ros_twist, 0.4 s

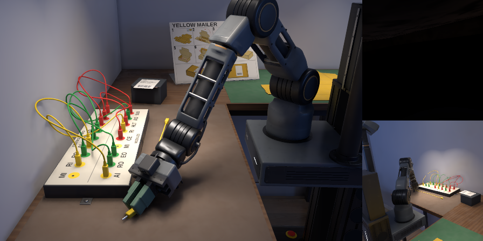R 489 436 23, 49 74 -45, -83 56 1, 11. Base. Camera 373 971 442, 4 -92 -40, -100 -4 0

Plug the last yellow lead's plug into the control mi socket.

twist: {linear: {x: 0.014, y: -0.001, z: 0.135}, angular: {x: 0.00, y: 0.00, z: 0.00}}
gripper: {position: 0.000}
cmd_vel: {linear: {x: 0.000, y: 0.000}, angular: {z: 0.000}}
